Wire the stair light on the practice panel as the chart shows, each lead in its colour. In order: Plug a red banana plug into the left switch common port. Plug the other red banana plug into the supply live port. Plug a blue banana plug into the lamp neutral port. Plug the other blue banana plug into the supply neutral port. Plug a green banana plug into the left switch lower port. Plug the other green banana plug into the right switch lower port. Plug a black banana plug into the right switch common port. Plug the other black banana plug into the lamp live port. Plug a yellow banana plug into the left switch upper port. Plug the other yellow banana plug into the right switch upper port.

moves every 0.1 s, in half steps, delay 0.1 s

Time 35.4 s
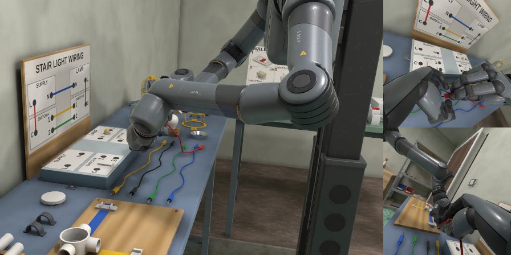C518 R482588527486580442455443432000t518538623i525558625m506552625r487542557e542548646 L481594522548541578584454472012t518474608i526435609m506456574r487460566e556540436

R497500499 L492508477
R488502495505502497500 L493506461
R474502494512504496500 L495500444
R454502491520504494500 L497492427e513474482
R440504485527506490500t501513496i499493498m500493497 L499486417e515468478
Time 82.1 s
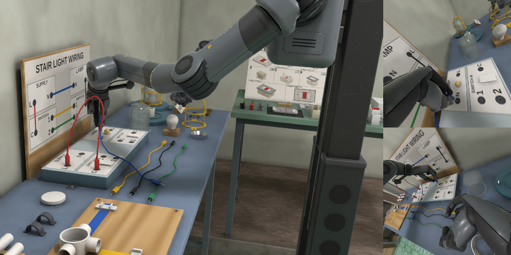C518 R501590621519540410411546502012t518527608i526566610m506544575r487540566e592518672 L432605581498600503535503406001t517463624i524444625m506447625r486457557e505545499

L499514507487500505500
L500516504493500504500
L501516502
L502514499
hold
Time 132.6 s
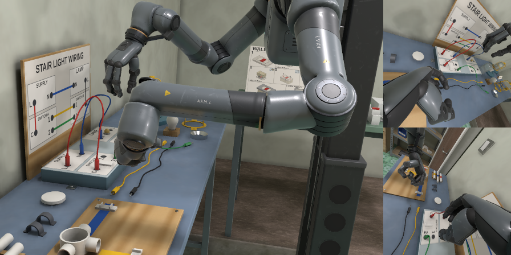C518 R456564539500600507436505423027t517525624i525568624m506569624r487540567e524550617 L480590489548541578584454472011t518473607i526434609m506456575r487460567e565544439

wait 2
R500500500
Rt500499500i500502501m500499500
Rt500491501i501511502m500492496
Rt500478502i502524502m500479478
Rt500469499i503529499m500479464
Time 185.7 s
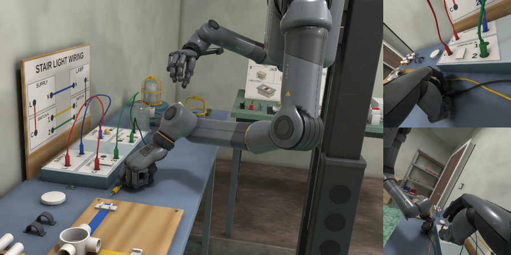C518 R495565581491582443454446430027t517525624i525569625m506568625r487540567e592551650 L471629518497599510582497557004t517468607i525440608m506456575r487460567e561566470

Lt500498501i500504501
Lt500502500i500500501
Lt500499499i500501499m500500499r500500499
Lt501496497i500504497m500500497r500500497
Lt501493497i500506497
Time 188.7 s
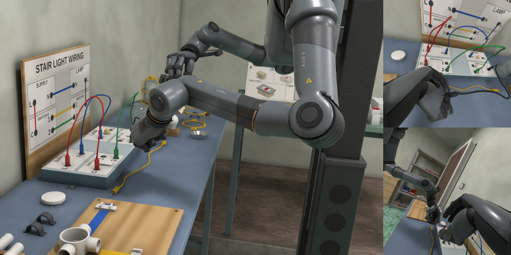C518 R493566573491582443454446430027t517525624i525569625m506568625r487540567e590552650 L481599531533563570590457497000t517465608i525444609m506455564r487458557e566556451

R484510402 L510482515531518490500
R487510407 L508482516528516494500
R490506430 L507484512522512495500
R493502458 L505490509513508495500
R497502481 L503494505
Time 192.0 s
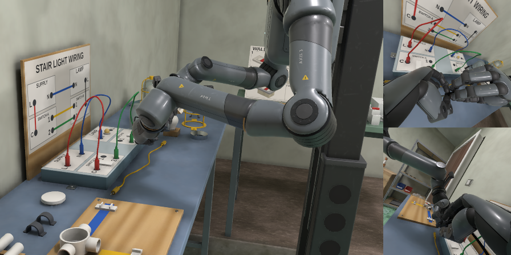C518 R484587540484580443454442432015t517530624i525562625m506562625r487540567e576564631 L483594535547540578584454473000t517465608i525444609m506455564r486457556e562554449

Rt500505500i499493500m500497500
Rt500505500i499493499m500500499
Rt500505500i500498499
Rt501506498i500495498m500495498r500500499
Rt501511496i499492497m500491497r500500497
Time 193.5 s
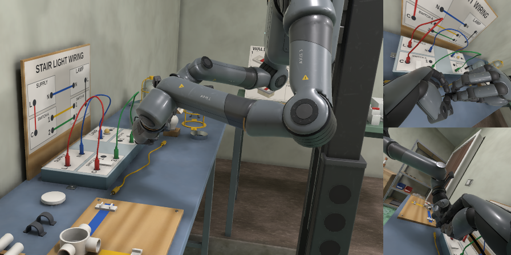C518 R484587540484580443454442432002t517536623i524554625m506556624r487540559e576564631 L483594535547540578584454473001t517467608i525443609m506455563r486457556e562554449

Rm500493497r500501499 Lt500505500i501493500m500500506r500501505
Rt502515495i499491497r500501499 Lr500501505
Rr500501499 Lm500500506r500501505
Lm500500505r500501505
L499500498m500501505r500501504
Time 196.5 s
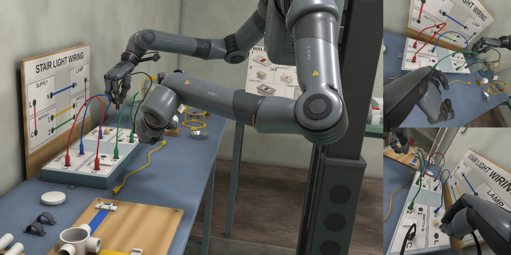C518 R440591607498600495437495423001t517537624i524553625m506555625r486543557e540545648 L486590529547541578584454473010t517473608i526435609m506457575r487460566e566551446

R488552504
R498546501
R502530499
R502516499
hold
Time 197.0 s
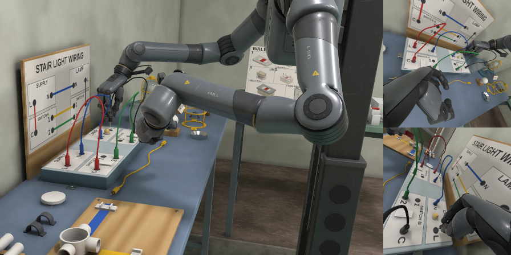C518 R435602608497600496437496423001t516537624i524553625m506555625r486543557e537546644 L487590529547541578584454473010t517473608i526435609m506457575r487460566e566551446

hold
R500500500
hold
hold
R501504497504500498500
R501508497506500499500
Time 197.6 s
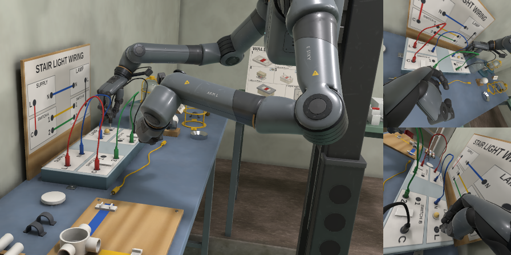C518 R435603608497600497437496423001t516537624i524553625m506555625r486543557e537547644 L486590529547540578584454473010t517473608i526435609m506457575r487460566e566551446

R501514497
R501516497
R500514500
R500510500
hold
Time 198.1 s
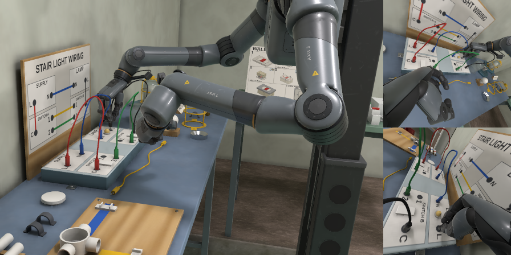C518 R435607608498600499437498423001t516537624i524553625m506555625r486543557e536547642 L486590529547540578584454473010t517473608i526435609m506457575r487460566e566551446

hold
R501506502
hold
Rt503522491i499487494m500488494
Rt504529486i499483492m500485492
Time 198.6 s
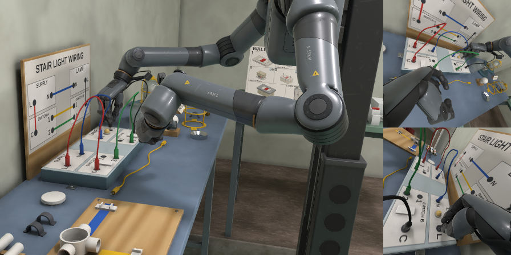C518 R435607607497600499437498423001t516537624i524553625m506555625r486543557e536547642 L487590529547540578584454473010t517473608i526435609m506457575r487460566e566551446

R500508500t504530486i499483492
R503510501m500485492
R503514501501500497500
R504520503
R505522502
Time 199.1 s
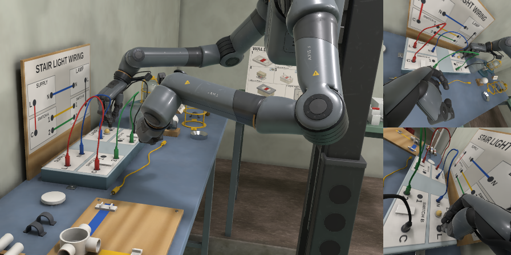C518 R435608607498600500437498423000t516538623i524553625m506555625r486543557e536547642 L487590529547540578584454472010t517473608i526435609m506457575r487460566e566551446

R509522504501500497500
R509526504
R509530504
R509534504502498495500
hold
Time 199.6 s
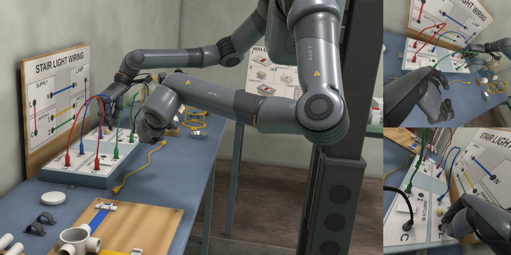C518 R436610608497600500437498423000t516538623i524553625m506556625r486543557e536548641 L487590529547541578585454472010t517473608i526435609m506457575r487460566e566551446

hold
R508520502500500496500 L493502499496500502500i500501500
R505514502t504519492i499490496m500491495r500499502 L487506493491500505500t500499500
R503506501498500496500t502501498i501506500m500503498r500499505 L478512485482498509500
R500498500499502498500t501488500i501514500m500512499r500497507 L473516478475498513500
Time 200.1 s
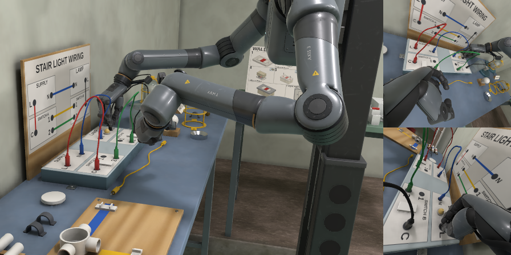C518 R435610608498600500437499422000t516538623i524553625m506556625r486543557e536548641 L486591528547544577585455474010t517473608i526435609m506457575r487460566e565551445

R499494498t501486501i502517501m500513500r500498507 L469518476471498518500
R499488498t500487502i501513500m500511501r500499505 L469520471469496519500
R500476500t500495501i500504500m500504501 L469520471469496519500
R502460499i500499499m500500501 L470520473469496519500
R504442498m500499500 L469520471468496517500
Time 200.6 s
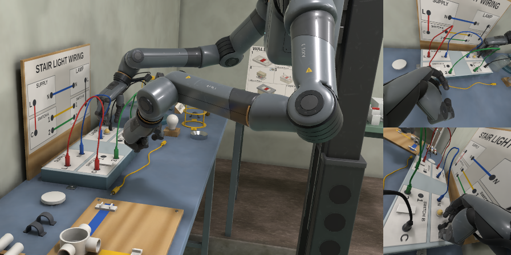C518 R435607607499600499436499423030t517524624i526571625m506570625r487540566e536547642 L477597521536569563592463487009t517472608i526436609m506457575r487460566e562550444

R505424497m500499500 L469522471468496517500
R509408495 L468522474471496518500
R513400491 L469522476471498518500
R514396488 L470522473468498517500
R516398487 L469522471469496519500
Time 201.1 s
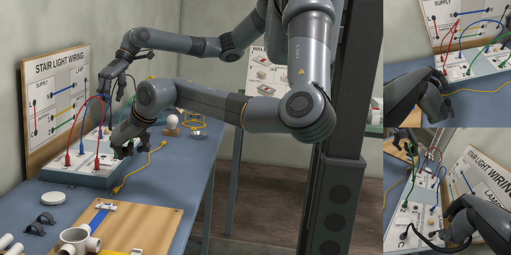C518 R437586606498600500436499423028t517524624i526569624m506569625r487540567e537543648 L468604512522589541597477498009t517472608i526436609m506457575r487460566e558551445

R525410482496498500500 L470524473469496519500
R537428476490496503500 L471526475471496518500
R557458463483494502500 L473530480474498516500
R576480450477494503500 L480540484479498511500
R585496443473492505500 L490548490488498507500
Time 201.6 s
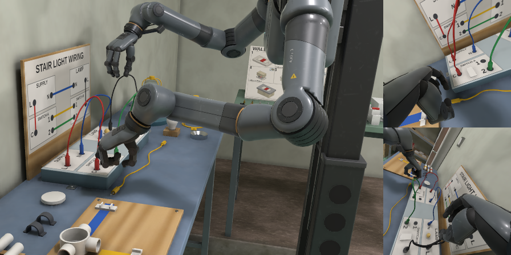C518 R446564599496600493438492422028t517524624i526569624m506569625r487540567e541541653 L459611504506599515600493505009t517472608i526436609m506457575r487460566e556554450

R586502440472492506500 L495548496
R586502440471492504500 L500534500498500501500
R588502439469490505500 L500518500
R589504441470490507500 L500508500
R587504442472492506500e587528476 L500502500
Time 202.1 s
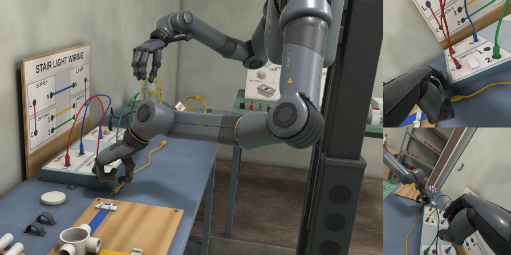C518 R470564582492594467446468422028t517524624i526569624m506569625r487540567e563551652 L457621503503600509600496506009t517472608i526436609m506457575r487460566e556557453

R583502444473492505500e581524473
R576502448475492504500
R554502462481494503500
R532502476488496502500
R514502488
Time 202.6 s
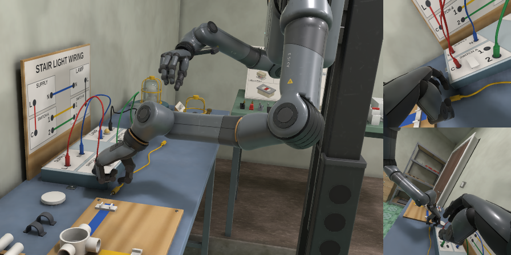C518 R490564567490583446453448429028t517524624i526569624m506569625r487540567e584556647 L457621503503600510600497506009t517472608i526436609m506457575r487460566e556557454

hold
hold
L499508498
L501518497
L501524497
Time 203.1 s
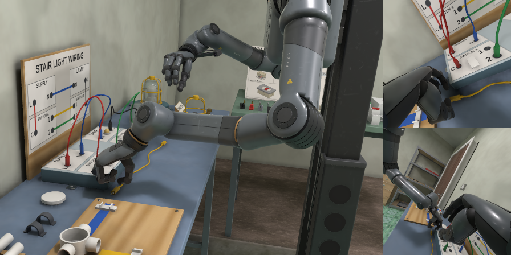C518 R492564566490582443454446430028t517524624i526569624m506569625r487540567e585556646 L457622503503600509600496506009t517472608i526436609m506457575r487460566e556557454

L499526498
L499524498
L500520500
L500516500
L500512500
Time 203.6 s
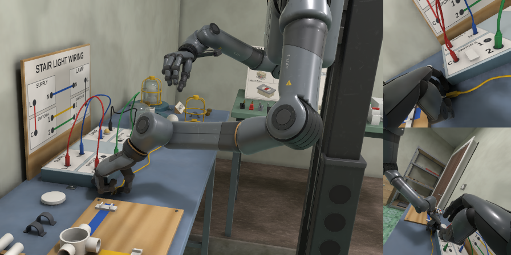C518 R492565566490582443454446430028t517524624i526569624m506569625r487540567e585556646 L457628502503600509600496506009t517472608i526436609m506457575r487460566e556559456

L500508500
R500500500
L502506499500500500500i500499501
Li500498501
hold
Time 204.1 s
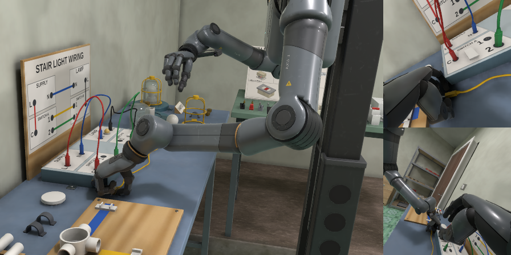C518 R492564566490582443454446430028t517524624i526569624m506569625r487540567e585556646 L457629502502600510600497506009t517472607i525437608m506457575r487460566e556559456

Lt501498500i500502501
Lt500496500i499504500
Lt500496500
Lt500497500i500504500
Li500504501
Lt500498501i500504501
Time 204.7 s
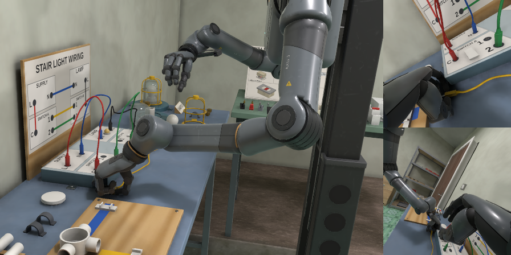C518 R492564566490582443454446430028t517524624i526569624m506569625r487540567e585556646 L457629502502600510600497506003t517468607i525440608m506457575r487460566e556559456

Lt500500501i500499500
Lt500499499i500501499
Lt501496498i500504498m500500497r500500498
Lt501494497i500507497r500500497
Lm500500497r500500497
Lt501494498m500500497r500500497
Lt501497500i500503500m500500497r500500497
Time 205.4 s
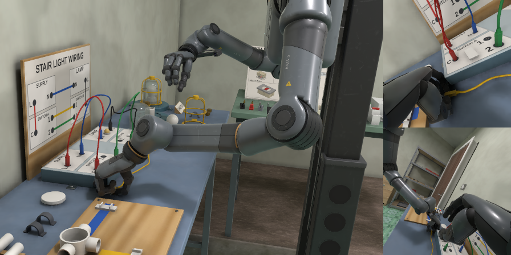C518 R492564566490582443454446430028t517524624i526569624m506569625r487540567e585556646 L457630502502600510600497506000t517467606i525444608m506457572r487460564e556559456

L503500501m500500497
L502496499m500499498r500499499
L502490499
L500480500e499492489
L500466500t500496499i499504498m500500501e497488486
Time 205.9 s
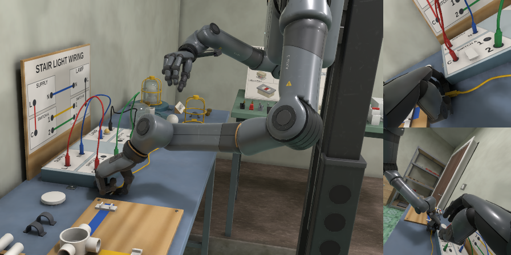C518 R492565566490582443454446430028t517524624i526569624m506569625r487540567e585556646 L457628502503600510600497506001t517467607i525444609m506456568r487459561e556559456

L501456502e498488483
L505450504505500497500
L510450506512500493500t501495498i500505498
L517458511518502488500m500500499r500500499
L522466515526504484500t501494498i499506497m500500498r500499499
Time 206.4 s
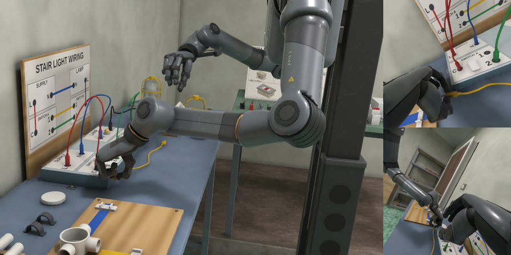C518 R492564566490582443454446430028t517524624i526569624m506569625r487540567e585556646 L458617503504599514600495506000t517466608i525444609m506456569r487459561e556555451

L526470518531504481500t501493497i499507496r500499498
L527474522533504480500t501492497m500500498r500499498
L527474522534504482500
L527474520534502482500t502491496i500508495m500499498r500499498
L527476520533502480500t502493497i500507496m500499498
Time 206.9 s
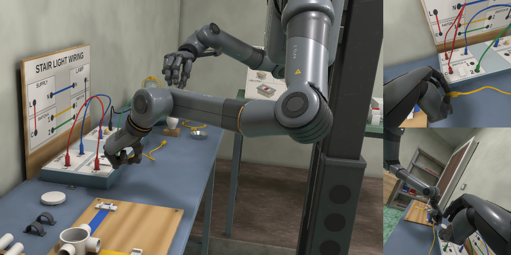C518 R492564566490582443454446430028t517524624i526569624m506569625r487540567e585556646 L466608509521589540598478498000t517466608i525445609m506456566r487458558e557551445

R500500496 L527476520531504481500t502494497
R498502479 L527476520531504481500t501493497m500500499
R494506460 L527476522533504480500t501494497
R489508433 L527476522533504480500i499506497
R484510411e460532451 L527478520534504482500
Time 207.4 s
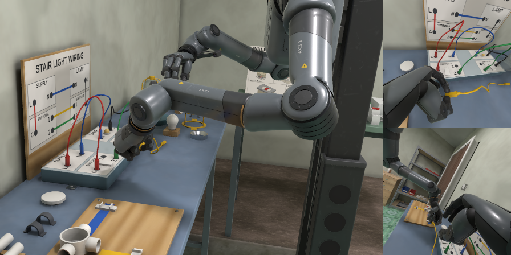C518 R491565561491582443454446430028t517524624i526569624m506569625r487540567e583557644 L474601516536569563592463487000t517466608i525445609m506455564r486457557e559547442

R483510405e459534440 L527478520532504483500t502493497i500507496
R487510407e462530441 L524480519529504482500t501496498i499505497
R491508432e473520453 L516484514522502486500
R493504458 L512490510514502492500i500504497m500500501r500501501
R497502481
